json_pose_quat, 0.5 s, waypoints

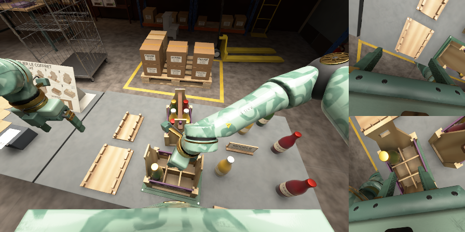R 291 1 223, 13 30 -94, 91 -41 0, 52. L 358 381 310, 0 0 -100, 0 -100 0, 110. Base. Head 0 52. Camera 106 0 695, 62 0 -78, 0 -100 0
{"right": {"position": [0.291, 0.001, 0.223], "rotation": [0.093, -0.827, -0.536, -0.141], "gripper": 0.052}, "left": {"position": [0.358, 0.381, 0.310], "rotation": [0.000, 1.000, -0.001, 0.000], "gripper": 0.110}, "base": [0.000, 0.000, 0.000], "head": [0.000, 0.900]}

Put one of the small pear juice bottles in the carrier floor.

{"right": {"position": [0.367, -0.147, 0.219], "rotation": [0.033, -0.953, -0.283, -0.102]}}
